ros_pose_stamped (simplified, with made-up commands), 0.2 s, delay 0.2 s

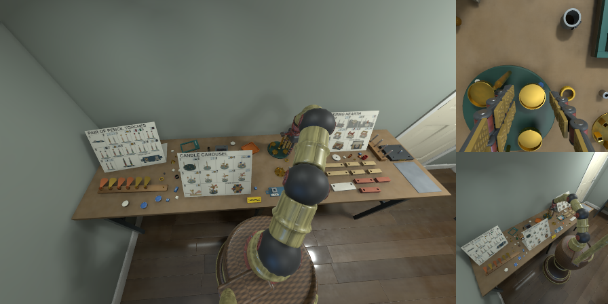R 544 -504 56, 0 0 -100, -97 26 0, 52. Base. Camera 49 156 938, 57 -22 -79, -36 -93 0
pose: {position: {x: 0.5443, y: -0.5042, z: 0.0561}, orientation: {x: 0.610, y: -0.792, z: -0.001, w: 0.002}}
gripper: {position: 0.0524}
base: {forward: 0.0000, left: 0.0000, turn_left: 0.000}

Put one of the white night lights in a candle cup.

pose: {position: {x: 0.5439, y: -0.5040, z: 0.1663}, orientation: {x: 0.610, y: -0.792, z: -0.002, w: 0.002}}
